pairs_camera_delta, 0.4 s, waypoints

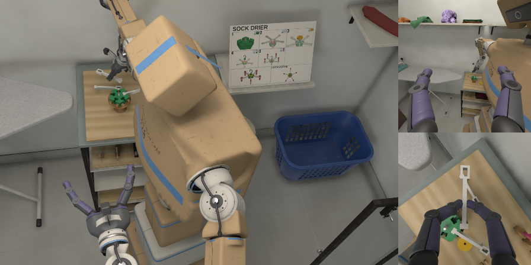R -375 -244 1861, -46 33 82, 47 -70 54, 2, tips 0 -10 145, 0 9 146. L -230 106 994, -31 -76 57, 95 -24 20, 126, tips 0 75 146, 0 -74 147. Base. Camera 1567, 9 -57 -82

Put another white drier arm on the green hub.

R: position x=-24 y=+38 z=-16 rotation rx=+1.2 ry=-8.9 rz=-12.7 grip=-2 thumb thumb_x=+0 thumb_y=+14 thumb_z=-7 index index_x=+0 index_y=-22 index_z=-12 | L: position x=+0 y=+0 z=+0 rotation rx=+0.0 ry=-0.1 rz=+0.0 | base forward=+0 left=+0 turn_left=+0.0
